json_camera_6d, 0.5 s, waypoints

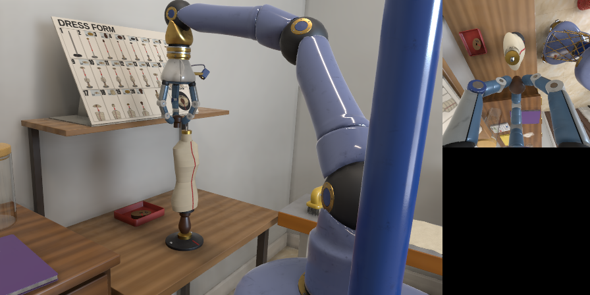R -114 -76 936, -5 98 21, 25 22 -94, 21, tips 0 -17 146, 17 10 146, -16 9 145. Base. Camera 492, 4 -98 -21
{"arm": {"position": [-0.114, -0.076, 0.936], "rotation": [0.967, -0.003, 0.254, 0.249, 0.217, -0.944], "gripper": 0.021, "thumb": [0.000, -0.017, 0.146], "index": [0.017, 0.010, 0.146], "middle": [-0.016, 0.009, 0.145]}, "base": [0.000, 0.000, 0.000]}

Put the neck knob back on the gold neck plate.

{"arm": {"position": [-0.089, -0.090, 0.967], "rotation": [0.946, -0.028, 0.322, 0.320, 0.212, -0.923], "gripper": 0.006, "thumb": [0.000, 0.000, 0.137], "index": [-0.005, -0.004, 0.132], "middle": [0.006, -0.003, 0.132]}, "base": [0.000, 0.000, 0.000]}
